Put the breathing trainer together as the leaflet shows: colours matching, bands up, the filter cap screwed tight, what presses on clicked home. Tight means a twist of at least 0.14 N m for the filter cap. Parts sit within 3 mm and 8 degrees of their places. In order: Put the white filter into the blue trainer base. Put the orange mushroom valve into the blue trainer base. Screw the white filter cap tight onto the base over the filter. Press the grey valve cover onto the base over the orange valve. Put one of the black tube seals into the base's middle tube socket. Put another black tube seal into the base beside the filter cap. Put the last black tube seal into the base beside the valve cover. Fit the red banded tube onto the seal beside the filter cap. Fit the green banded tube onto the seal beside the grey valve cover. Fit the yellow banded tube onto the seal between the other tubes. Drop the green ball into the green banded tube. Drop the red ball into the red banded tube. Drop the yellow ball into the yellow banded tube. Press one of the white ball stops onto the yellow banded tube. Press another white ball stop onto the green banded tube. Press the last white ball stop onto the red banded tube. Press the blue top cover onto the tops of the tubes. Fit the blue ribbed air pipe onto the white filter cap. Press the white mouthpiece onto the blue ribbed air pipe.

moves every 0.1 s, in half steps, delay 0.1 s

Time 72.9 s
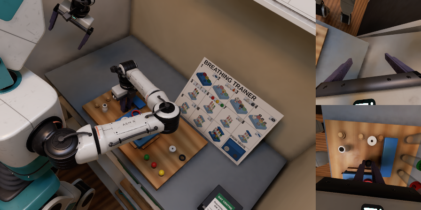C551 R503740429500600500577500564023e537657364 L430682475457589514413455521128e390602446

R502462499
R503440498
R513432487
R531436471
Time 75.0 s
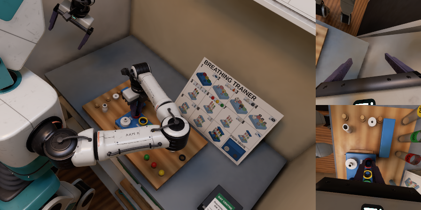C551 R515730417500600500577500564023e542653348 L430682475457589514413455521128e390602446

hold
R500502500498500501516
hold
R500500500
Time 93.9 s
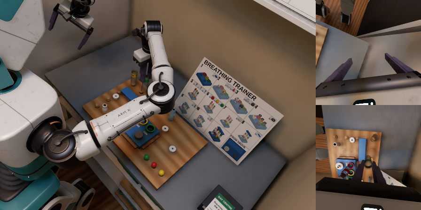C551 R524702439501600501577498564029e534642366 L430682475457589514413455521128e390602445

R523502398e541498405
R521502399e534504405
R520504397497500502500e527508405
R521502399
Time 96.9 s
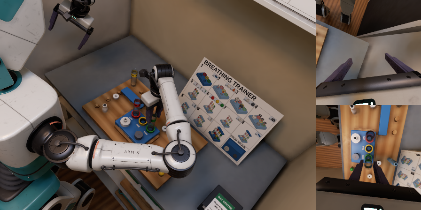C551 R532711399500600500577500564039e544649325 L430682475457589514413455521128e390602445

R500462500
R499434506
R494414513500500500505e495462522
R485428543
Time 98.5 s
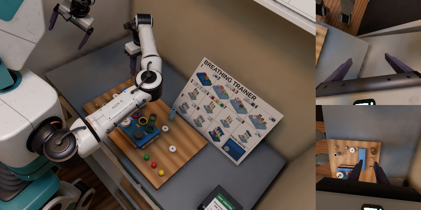C551 R511707463499600499577501564044e517645388 L430682475457589514413455521128e390602445

R488514548
R495508522502500499500
R500502507
hold
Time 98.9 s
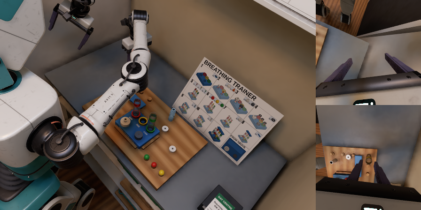C551 R509709469500600500577500564044e510646394 L430682475457589514413455521128e390602445

R501500502
R500502500
R501510502
R503522501
R503536501
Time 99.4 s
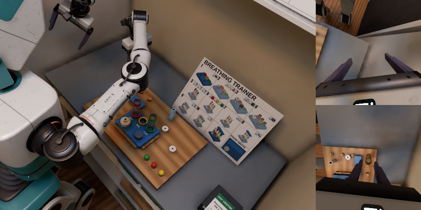C551 R509710469500600500577500564044e510648394 L430682475457589514413455521128e390602445

R503546501
R500540500
R500528500
R500514500
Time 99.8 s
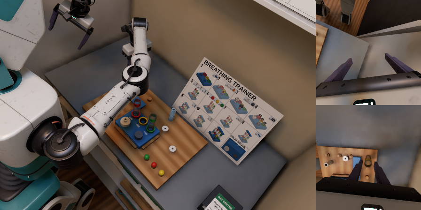C551 R509718469500600500577500564044e511652394 L430682475457589514413455521128e390602445

hold
hold
R500500500500500500471
hold
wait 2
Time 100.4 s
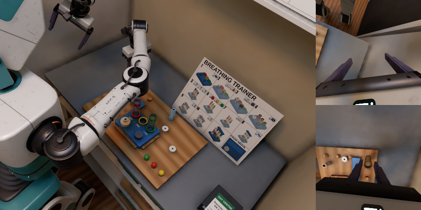C551 R509720469500600500577500564033e511652394 L430682475457589514413455521128e390602445

hold
hold
R500492500
R500478500
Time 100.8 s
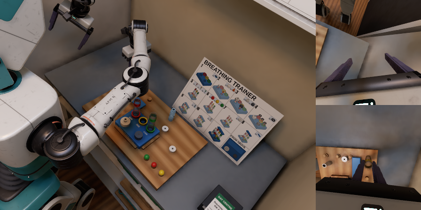C551 R509719469500600500577500564029e511652394 L430682475457589514413455521128e390602445

R502454496
R506430487
R517426468
R530442443e556462446
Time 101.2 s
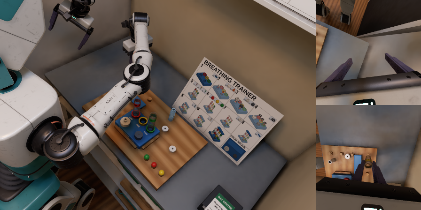C551 R512705464501600501577499564029e514645391 L430682475457589514413455521128e390602445

R541466422e571470426
R547484413
R547492411
R549496410
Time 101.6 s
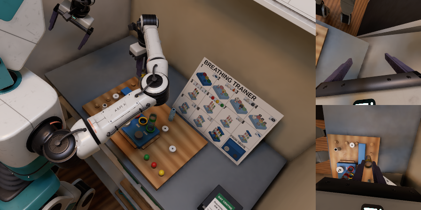C551 R522701445500600501577499564029e529641373 L430682475457589514413455521128e390602445

R543496407
R534496405
R520496402
R502496399
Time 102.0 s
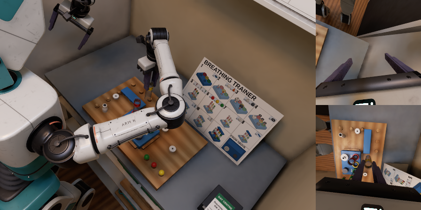C551 R528700424500600501577499564029e539641353 L430682475457589514413455521128e390602446

R487504404
R479522414
R482534438
R491536470
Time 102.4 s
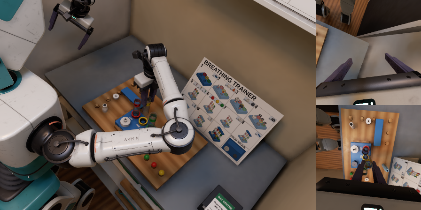C551 R524704408500600501577499564029e543644336 L430682475457589514413455521128e390602446

R497528492
hold
hold
hold
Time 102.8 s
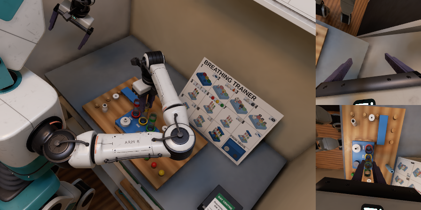C551 R524707408500600500577500564029e543646336 L430682475457589514413455521128e390602445

R498510501
R498520501
R500524500e501502497
R500522500
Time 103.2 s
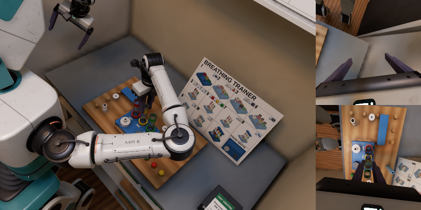C551 R524711408500600500577500564029e544646336 L430682475457589514413455521128e390602445

R498520501
R500524500
R500524500
hold
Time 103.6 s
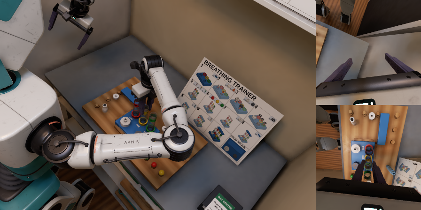C551 R524711408500600500577500564029e544647336 L430681475457589514413455521128e390602445

hold
R500512500
R500504500500498500510
R500502500
hold
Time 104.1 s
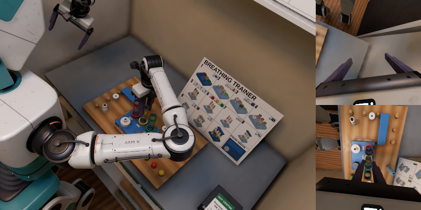C551 R524712408500600500577500564038e544647336 L430682475457589514413455521128e390602445

R498502501500500500500
R498498501
R500484500
R502464499
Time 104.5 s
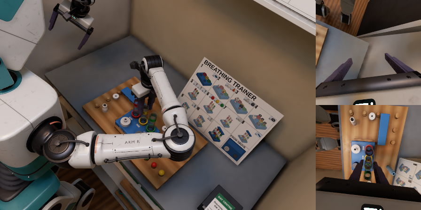C551 R524709408500600500577500564039e544646336 L430682475457589514413455521128e390602445

R501436497
R501420490
R505440459
R510478427
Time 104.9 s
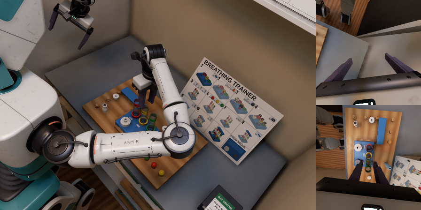C551 R524696404500600500577499564039e543642332 L430682475457589514413455521128e390602445

R514516410
R515544408
R513554409
R512556411
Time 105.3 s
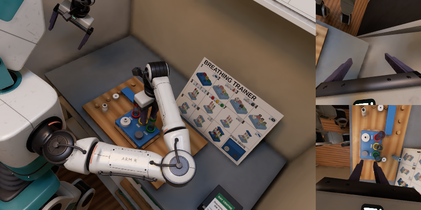C551 R527703385500600501577499564039e542650312 L430682475457589514413455521128e390602445

R511562417
R510570427
R509582447
R506586468
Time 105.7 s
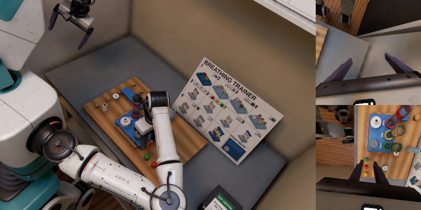C551 R529719369500600501577499564039e536657294 L430682475457589514413455521128e390602445

R502570485
R500546496
R500522500
hold
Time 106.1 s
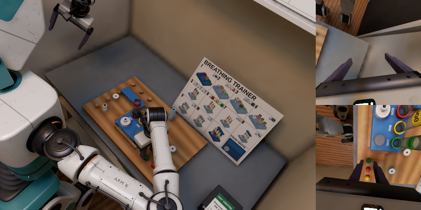C551 R529730367500600500577500564039e535658292 L430682475457589514413455521128e390602445

hold
hold
R502516503
R502532503
R501538502
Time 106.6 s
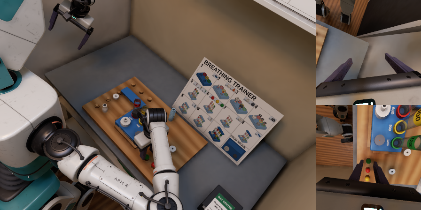C551 R530734367500600500577500564039e535658293 L430682475457589514413455521128e390602445

R500534500
R498520501
hold
R500500500
